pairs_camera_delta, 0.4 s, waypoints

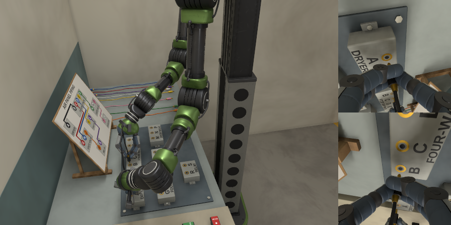R -175 180 1096, -1 100 2, 96 1 28, 0, tips 0 -10 144, 12 -2 143, -12 14 147. L -148 279 943, -19 46 87, -98 -18 -12, 0, tips 0 10 145, 12 2 143, -12 -14 147. Base. Camera 822, -6 -84 -54

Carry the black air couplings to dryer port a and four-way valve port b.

R: position x=+1 y=+10 z=+8 rotation rx=+0.0 ry=+0.0 rz=+0.1 thumb thumb_x=+0 thumb_y=+7 thumb_z=-3 index index_x=+0 index_y=-2 index_z=-1 middle middle_x=+0 middle_y=-14 middle_z=-6 | L: position x=+2 y=+10 z=+7 rotation rx=-0.1 ry=+0.0 rz=+0.0 thumb thumb_x=+0 thumb_y=-7 thumb_z=-3 index index_x=+0 index_y=+0 index_z=+0 middle middle_x=+0 middle_y=+18 middle_z=-8 | base forward=+0 left=+0 turn_left=+0.0
